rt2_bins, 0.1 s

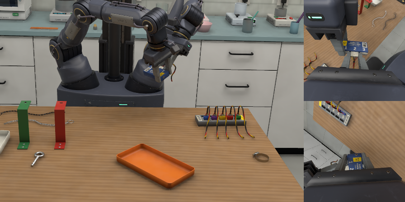R 410 219 175, -30 18 -94, 67 -66 -34, 46. L 355 217 187, 46 -45 -77, -70 -72 0, 22. Camera 1960 191 714, -92 -1 -38, -2 100 4

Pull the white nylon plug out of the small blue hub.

0 128 128 128 128 128 128 171 127 129 129 128 128 128 254
